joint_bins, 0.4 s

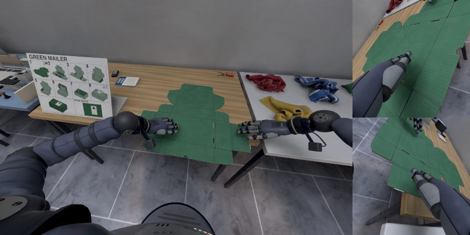R joints 85 73 -104 98 123 -49 -64, 481 -321 790, 1 3 -100, 33 94 3, 23, tips 55 104 74, 27 144 97, 5 139 115, -18 145 97, -40 121 87. L joints 37 51 -52 130 45 -69 27, 429 122 794, 1 -1 -100, -77 64 -2, 24, tips 55 -104 74, 27 -141 100, 8 -145 111, -18 -145 98, -40 -123 85. Torso joints 592. Base. Head 8 49. Camera 127 11 1301, 65 9 -75, 14 -99 0

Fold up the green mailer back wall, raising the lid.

103 108 149 82 172 150 104 75 128 128 128 128 128 128 128 139 119 128 128 128 128 128 128 116 162 132 138 165 176 74 74 128 128 128 128 126 126 126 119 120 128 128 128 129 129 130 129 128 128 128 128 128
